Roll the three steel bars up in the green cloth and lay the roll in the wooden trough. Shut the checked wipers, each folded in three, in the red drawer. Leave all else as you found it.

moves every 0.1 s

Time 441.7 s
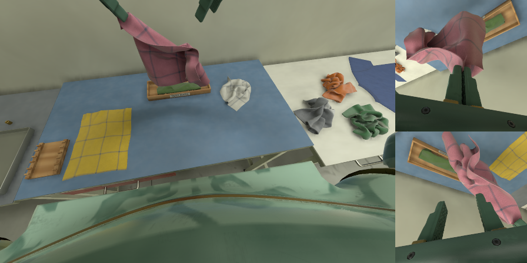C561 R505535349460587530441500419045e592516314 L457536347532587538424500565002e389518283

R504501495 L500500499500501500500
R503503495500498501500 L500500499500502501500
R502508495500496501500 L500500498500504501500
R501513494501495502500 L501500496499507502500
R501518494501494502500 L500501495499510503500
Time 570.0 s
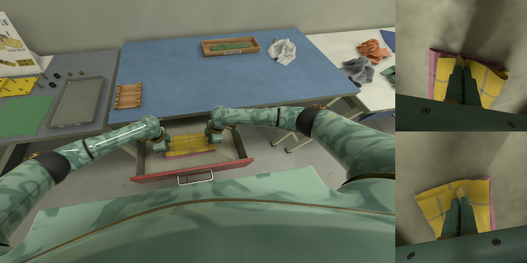C561 R517664322487599491515493401002e585580302 L461664313515599496485507599002e402586269

L500500500
R500501500501500500500 L500501500501500500500
R501503501503500500500 L501503501502500500500
R502504501504500501500 L502504501503500501500
R502505500504500501500 L503505501504500501500
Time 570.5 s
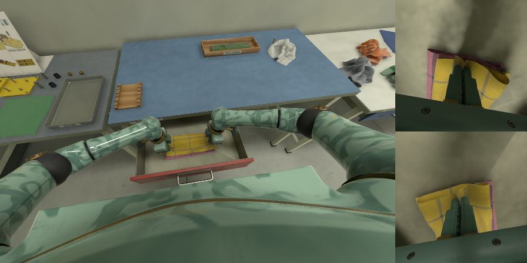C561 R517665322487599494515496401002e586580301 L461665314514599498485504599002e403587269

R502505501503500501500 L503504501504500500500
R502503501503500500500 L501503500503500500500
R501501501502500500500 L500501500
hold
hold
hold
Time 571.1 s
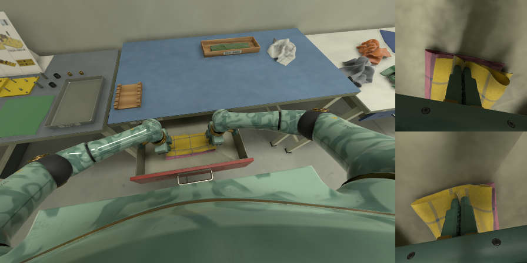C561 R518667323486599498515500401002e587581300 L462666314514599502485500599002e403588268

R501500498500500500510 L500500499500500500510
R501500497 L500500497
R500500496 L501501496
R500500496500500500506 L501501496500500500506
R500500497 L501500497
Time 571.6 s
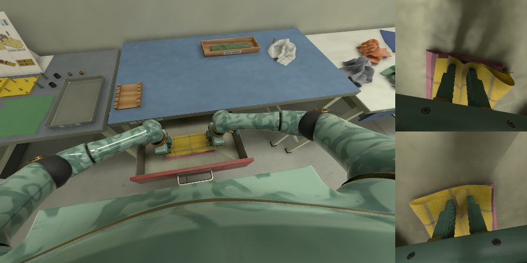C561 R518667321486599498515500401018e587581300 L462667313514599502485500599018e403588267

R500500497500500500506 L500500497500500500506
R501500496 L500500496
R501500496500500500506 L501500496500500500506
R500500497 L501500497
R500500497500500500506 L501501497500500500506
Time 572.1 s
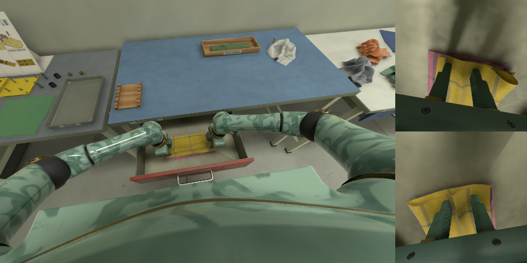C561 R518667320486599498515500401030e588581299 L462666311514599502485500599030e402588267

R501500497 L500501497
R501500497 L500500497
hold
L500500499
hold
hold
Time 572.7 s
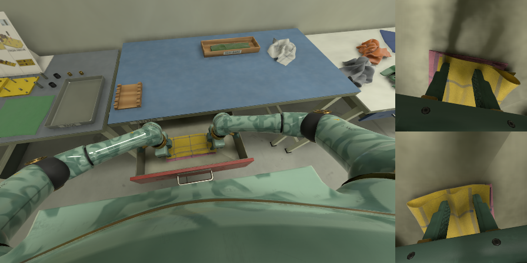C561 R519667319486599498515500401036e588582299 L463667310514599502485500599036e402588266

R500494500 L500495499
R500488500 L500489499500500500503
R500483500 L500483500500500500503
R500480499 L500480501
R500477500500501500500 L499477501
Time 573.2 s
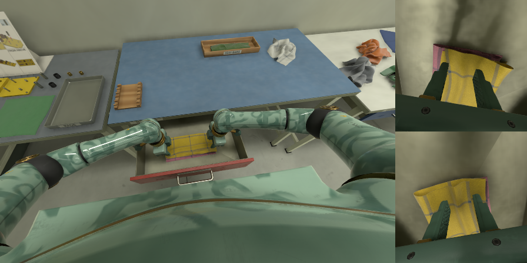C561 R519659319486599498515500401036e591579300 L463659310514599502485500599039e399586267

R501475502500503500500 L498474501500500499500
R501472504500505500500 L496471502500500497500
R502468506500506500500 L494468505500499496504
R503465508499508501500 L491465506501499496500
R504464510499510501500 L490463506501500496500
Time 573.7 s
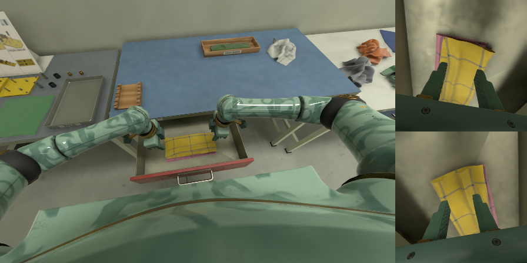C561 R520644322485599500505500400036e596571303 L460643312519598504484500599043e392578267

R505462511500511500500 L490461507500500495500
R505461512500512500500 L489460508500499494503
R504461512500513501500 L488460509501499494500
R505462512500513501500 L487461509501499494500
R505464512500513501500 L488462508501499493500
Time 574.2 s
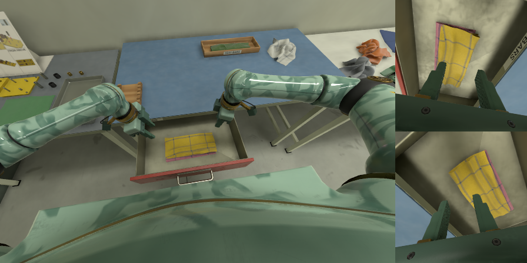C561 R523621329484599504479501402036e600559306 L452619317531595506482500598046e382567266

R505465512500512501500 L488464508501500493503
R505468511500511500500 L489467507501500495500
R504471511500511500500 L490470507500499495500
R503476509500509501500 L492474506500499495500
R503480507500507501500 L493479505501500496503
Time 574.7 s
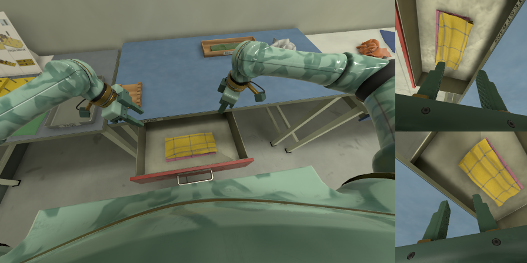C561 R525606335484598507461501408036e602550307 L447604320539592507481500598049e377559263

R502486505500505500500 L495485503
R502491503500504500500 L497491502500500499500
L499496501
R500499500
hold
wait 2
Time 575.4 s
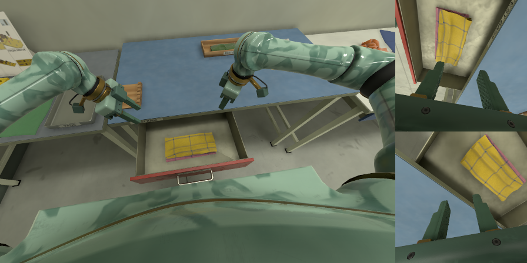C561 R526602336484598508456500410036e603547308 L446599321541591508482500598052e376557263

B500496500
B500489500
B501481500
L502499500 B501474500
B501468501
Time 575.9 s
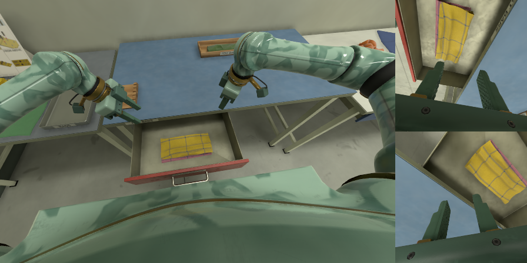C561 R526602336484598508456500410036e603547308 L446599321542591508482500598052e376557263

B501461501
B501455501
B501451500
B501447500
B502444501
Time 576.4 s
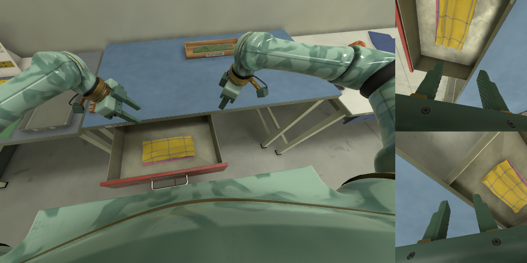C561 R525602336484598508456500410036e606547308 L446599321541591508482500598052e379557263

B502442501
B502441501
B501441501
B501442501
B502443501
